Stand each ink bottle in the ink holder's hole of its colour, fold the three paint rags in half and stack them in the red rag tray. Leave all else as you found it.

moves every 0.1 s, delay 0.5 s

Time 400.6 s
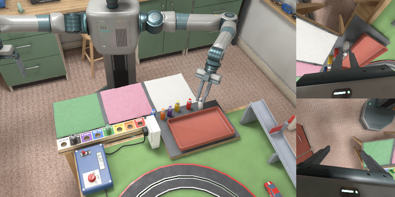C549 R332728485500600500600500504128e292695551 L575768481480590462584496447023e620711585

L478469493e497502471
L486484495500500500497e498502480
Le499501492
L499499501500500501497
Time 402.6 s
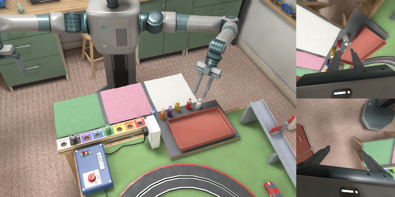C549 R332728485500600500600500504128e292695551 L572756480477591465584500446039e620711582

hold
hold
hold
hold
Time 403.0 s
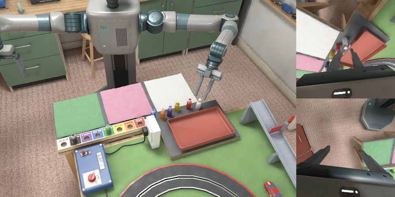C549 R332728485500600500600500504128e292695551 L573759481477590464584500446039e620710583

L499500501
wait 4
L500501501
L500503501
L500505501
L500506501
L500506501
L500506501
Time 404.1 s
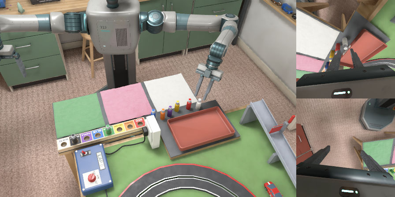C549 R332728485500600500600500504128e292695551 L573760481477590464584500446039e620710583

L500506501501500499500
L500507501
L500507501
L500507501500500500500
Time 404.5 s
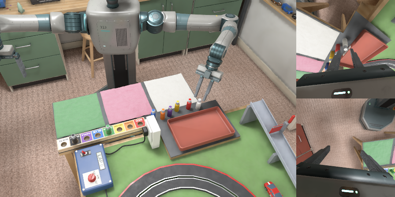C549 R332728485500600500600500504128e292695551 L573762481477590464584500446039e620710583

L500507501
L500507501
L500507501
L500507501
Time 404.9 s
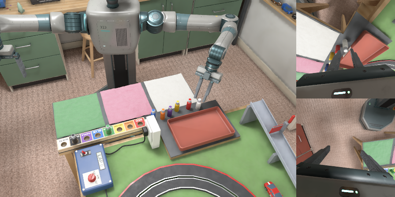C549 R332728485500600500600500504128e292695551 L573764481478591465584500446039e620711583

L500507500
L500507500
L500507501
L500507501
